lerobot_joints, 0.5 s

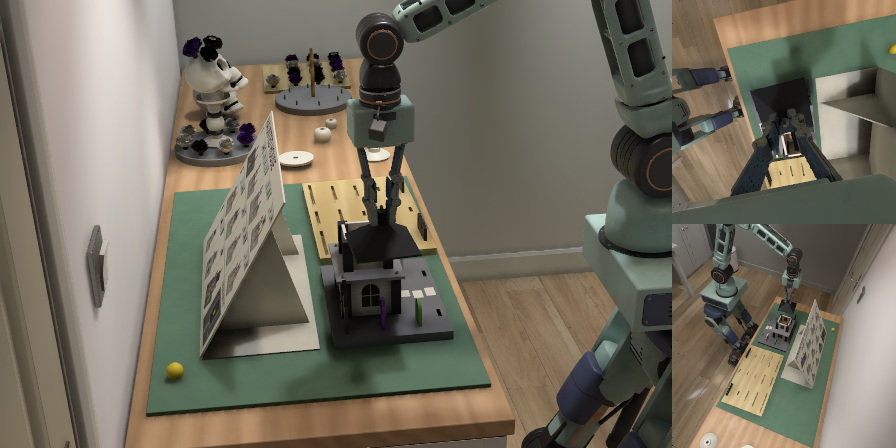R joints -5 13 -4 103 1 64 85, 473 14 241, 1 0 -100, 99 10 1, 16. Torso joints 382. Base. Camera 639 1455 918, -6 -90 -43, -100 8 -4
{"j1.pos": -5.1, "j2.pos": 12.6, "j3.pos": -3.9, "j4.pos": 102.9, "j5.pos": 1.1, "j6.pos": 64.2, "j7.pos": 84.9, "grip.pos": 11, "t1.pos": 382.2, "forward.pos": 0.0, "left.pos": 0.0, "turn_left.pos": 0.0}

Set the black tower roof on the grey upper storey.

{"j1.pos": 2.6, "j2.pos": 15.5, "j3.pos": -8.5, "j4.pos": 96.1, "j5.pos": 2.0, "j6.pos": 68.2, "j7.pos": 76.3, "grip.pos": 0, "t1.pos": 382.2, "forward.pos": 0.0, "left.pos": 0.0, "turn_left.pos": 0.0}
